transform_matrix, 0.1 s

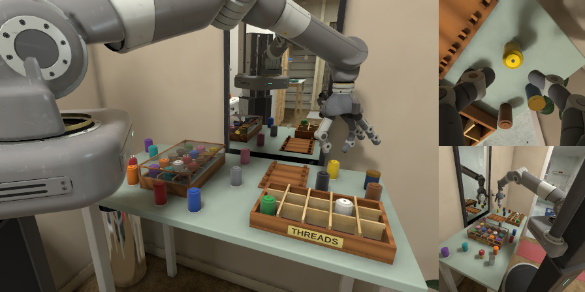R 767 241 112, 4 0 -100, 100 3 4, 44, tips 0 -35 176, 30 124 157, 0 33 178, -30 125 156. Base. Camera 222 -392 375, 23 92 -32, 97 -24 -1
matrix: -0.030 0.999 0.039 0.767 1.000 0.031 -0.004 0.241 -0.006 0.038 -0.999 0.112; gripper: 0.044; thumb: 0.000 -0.035 0.176; index: 0.030 0.124 0.157; middle: 0.000 0.033 0.178; ring: -0.030 0.125 0.156
base: 0.000 0.000 0.000

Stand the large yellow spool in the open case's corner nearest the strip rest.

matrix: -0.022 0.999 0.046 0.772 1.000 0.022 0.004 0.247 0.003 0.047 -0.999 0.112; gripper: 0.045; thumb: 0.000 -0.036 0.176
